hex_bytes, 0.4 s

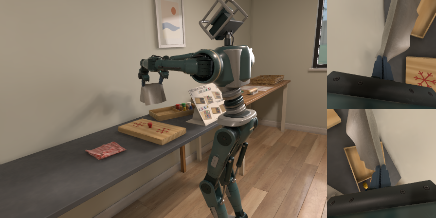R -42 222 1779, -29 84 45, -39 -53 75, 2. L -180 220 1706, -20 81 55, 37 58 -72, 2. Base. Camera 1336, -2 25 97, 100 8 0

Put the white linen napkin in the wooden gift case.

800800800800800800FFF800800800800800800FFF800655800
